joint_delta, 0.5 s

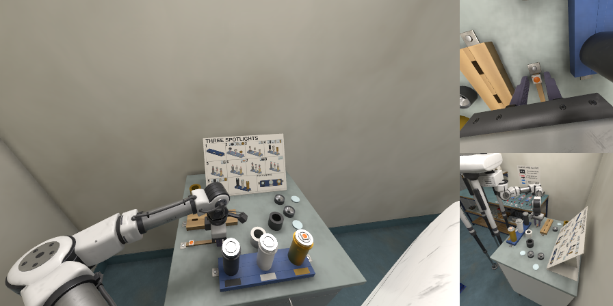R joints -37 87 91 132 -87 -91 18, 558 -171 916, 1 0 -100, -93 38 0, 31. Torso joints 672. Base. Camera 249 -44 1487, 75 -42 -51, -49 -87 0

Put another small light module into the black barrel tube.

R500500500500500500500469
